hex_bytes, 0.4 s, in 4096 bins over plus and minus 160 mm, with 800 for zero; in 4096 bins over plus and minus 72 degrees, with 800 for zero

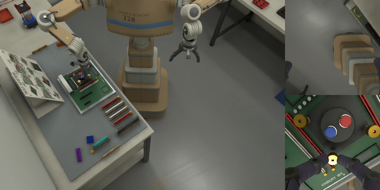R -361 1304 841, 0 100 0, 4 0 100, 10, tips 0 -13 145, 0 14 146. L 223 1028 757, 0 100 0, -100 0 5, 126, tips 0 75 146, 0 -74 147. Base. Camera 1388, 0 88 47, 100 0 0

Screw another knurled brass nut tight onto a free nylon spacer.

8028028067FA7FCDB3FFF800800800800800800800800800800800800000800800800800800800800800800
